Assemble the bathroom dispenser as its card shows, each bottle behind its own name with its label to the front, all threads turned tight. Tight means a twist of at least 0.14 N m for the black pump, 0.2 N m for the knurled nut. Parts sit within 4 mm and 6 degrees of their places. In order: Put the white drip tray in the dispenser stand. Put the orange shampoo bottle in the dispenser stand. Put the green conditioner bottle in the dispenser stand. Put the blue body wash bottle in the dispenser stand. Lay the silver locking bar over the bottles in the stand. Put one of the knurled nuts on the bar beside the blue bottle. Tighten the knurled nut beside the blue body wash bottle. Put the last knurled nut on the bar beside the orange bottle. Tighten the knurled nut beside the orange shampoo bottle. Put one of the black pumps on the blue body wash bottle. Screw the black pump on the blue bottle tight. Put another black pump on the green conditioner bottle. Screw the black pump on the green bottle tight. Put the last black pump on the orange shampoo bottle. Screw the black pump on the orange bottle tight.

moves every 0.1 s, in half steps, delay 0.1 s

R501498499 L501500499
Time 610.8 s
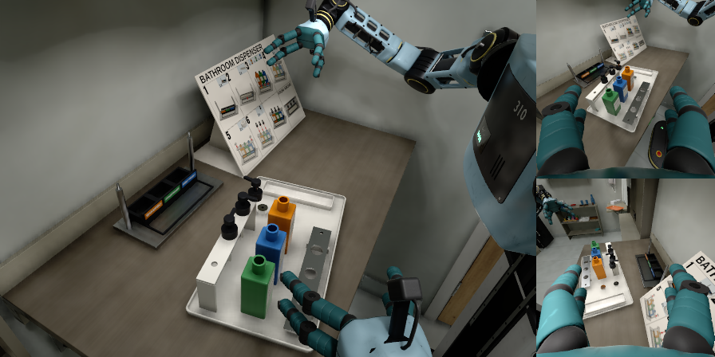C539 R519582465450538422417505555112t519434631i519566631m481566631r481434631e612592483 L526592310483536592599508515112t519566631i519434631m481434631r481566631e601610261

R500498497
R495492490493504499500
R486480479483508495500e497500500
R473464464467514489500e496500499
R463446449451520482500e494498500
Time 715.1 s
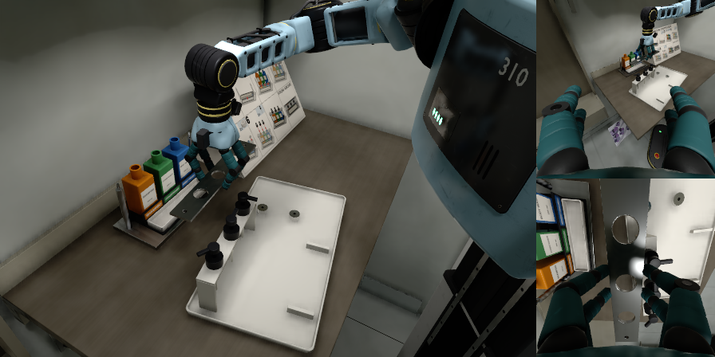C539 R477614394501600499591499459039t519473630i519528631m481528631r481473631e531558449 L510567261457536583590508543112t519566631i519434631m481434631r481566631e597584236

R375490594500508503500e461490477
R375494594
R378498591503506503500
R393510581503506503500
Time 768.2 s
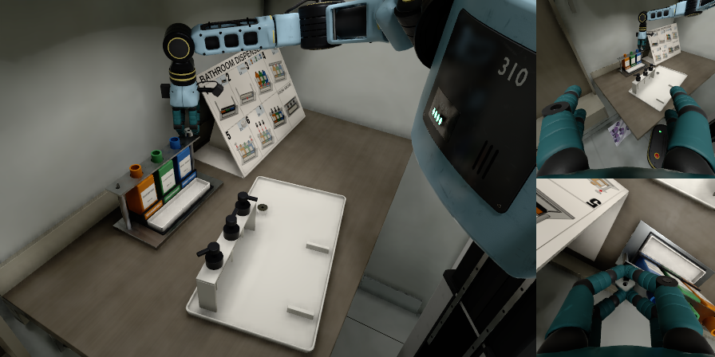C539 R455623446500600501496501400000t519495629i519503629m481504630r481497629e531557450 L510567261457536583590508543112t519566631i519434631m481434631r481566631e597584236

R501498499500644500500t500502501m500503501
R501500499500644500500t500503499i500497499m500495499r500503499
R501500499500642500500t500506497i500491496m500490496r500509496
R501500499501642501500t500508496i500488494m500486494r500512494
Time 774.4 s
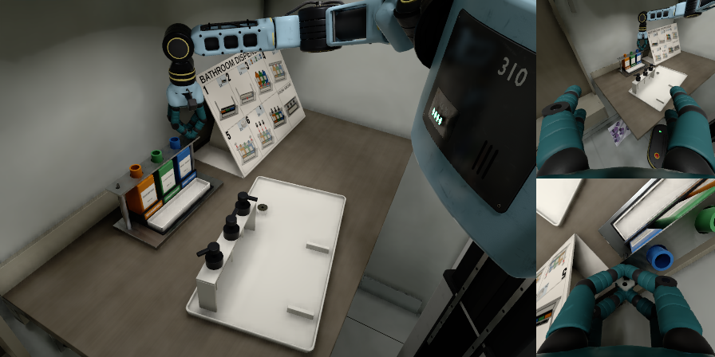C539 R455624447500600500405500469000t519495630i519503630m481503629r481497629e531558449 L510567261457536583590508543112t519566631i519434631m481434631r481566631e597584236

R503498497500644500500
R503498497501644501500
R503498497501644501500m500491496
R501498496501642501500
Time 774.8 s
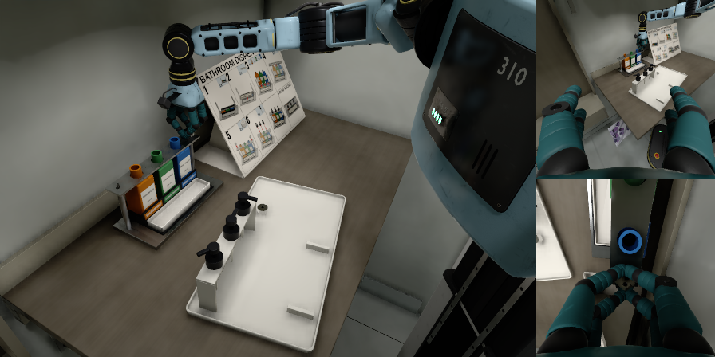C539 R455624447501600500412501548000t519496630i519503630m481504629r481497629e531559449 L510567261457536583590508543112t519566631i519434631m481434631r481566631e597584236

R500498497501642501500
R501498496501636501500
R500498497500598500500t499502499i500495497m500495497r500503498
R500498497499556501500t499495501i500504500m500503500r500496500
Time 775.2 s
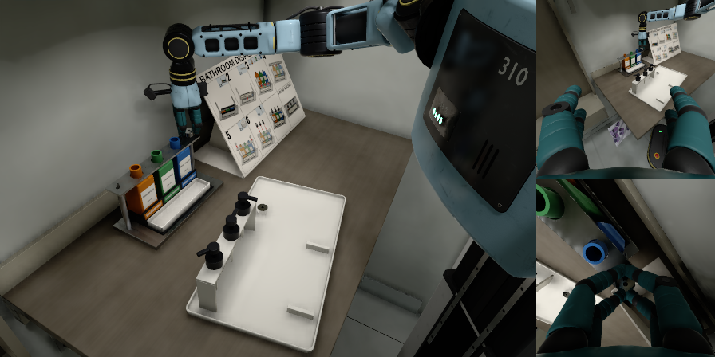C539 R455624447500600500471500596000t519496629i519503630m481504630r481497629e531561448 L510567261457536583590508543112t519566631i519434631m481434631r481566631e597584236

Rt499491501i500509501m500509501r500490501
Rt499490502i500511502m500510502r500489502
Rt500493501i500510502m500509502r500489502
Rt500498501i500505501m500507501
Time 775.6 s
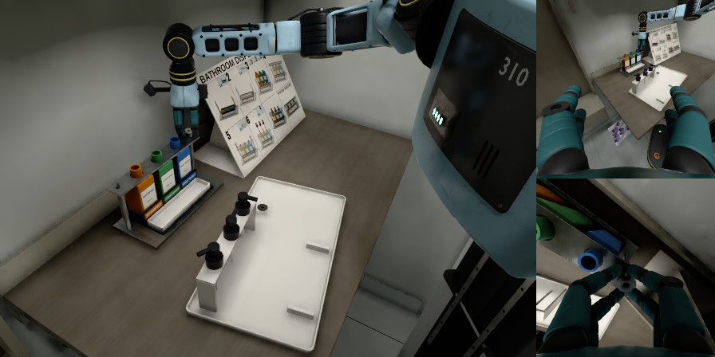C539 R455624446500600499487501599008t518487631i519511631m481512631r481489630e532561448 L510567261457536583590508543112t519566631i519434631m481434631r481566631e597584236

Ri500501500m500502500r500498501
Rm500499500r500501500
hold
hold
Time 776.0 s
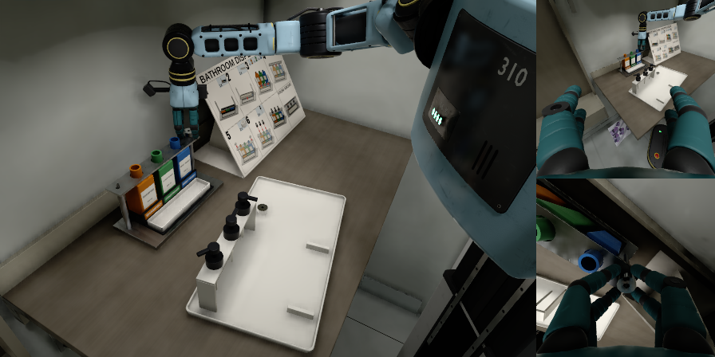C539 R455624446500600499487501599011t518486632i519514631m481515631r481485631e532561448 L510567261457536583590508543112t519566631i519434631m481434631r481566631e597584236

hold
R503498500500454500500t500498499i500501500m500501500r500499500
R503498500500410500500
R503498500500376500500e496486504
R503498500500362500500
